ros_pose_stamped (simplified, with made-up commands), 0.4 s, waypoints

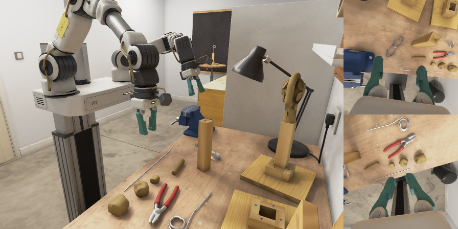R 507 -221 236, 3 -1 -100, -6 -100 0, 22. L 503 123 275, 39 -7 -92, -10 -99 3, 72. Camera 846 -669 466, -48 82 -32, 86 50 0
right_pose: {position: {x: 0.5068, y: -0.2210, z: 0.2355}, orientation: {x: 0.999, y: -0.032, z: 0.016, w: 0.002}}
right_gripper: {position: 0.0216}
left_pose: {position: {x: 0.5030, y: 0.1231, z: 0.2752}, orientation: {x: 0.979, y: -0.043, z: 0.199, w: 0.027}}
left_gripper: {position: 0.0720}

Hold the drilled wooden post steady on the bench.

right_pose: {position: {x: 0.5937, y: -0.2484, z: 0.1430}, orientation: {x: 0.996, y: -0.075, z: 0.046, w: 0.007}}
left_pose: {position: {x: 0.5104, y: 0.0479, z: 0.2008}, orientation: {x: 0.895, y: -0.095, z: 0.431, w: 0.068}}
